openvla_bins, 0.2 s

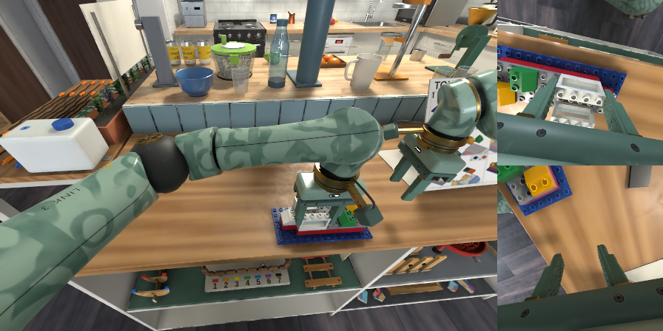R 360 48 460, -1 74 67, 10 -66 74, 48. L 144 113 425, -1 74 68, -100 4 -5, 63. Base. Head 10 42. Camera 435, 0 -74 -67

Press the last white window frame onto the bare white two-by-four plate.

128 128 128 128 128 128 112 128 133 132 128 128 128 122 128 128 128 128 128
